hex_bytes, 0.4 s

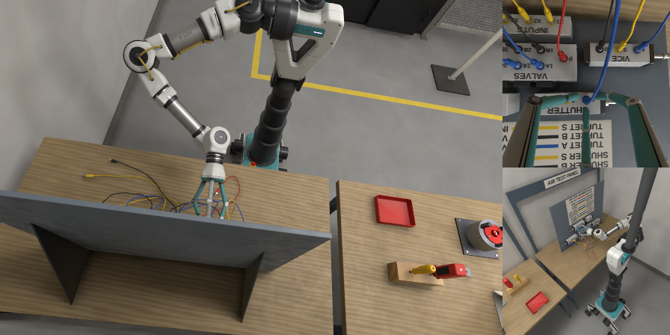R -19 917 236, -4 27 -96, 86 -48 -17, 31, tips 0 -22 200, 19 11 200, -19 10 201. Base. Camera 1964, 12 89 44, 99 -13 0

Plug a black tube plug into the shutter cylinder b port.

6C88B56988F691C823DAC8008118017F27F77FF8008008007FC8007FE
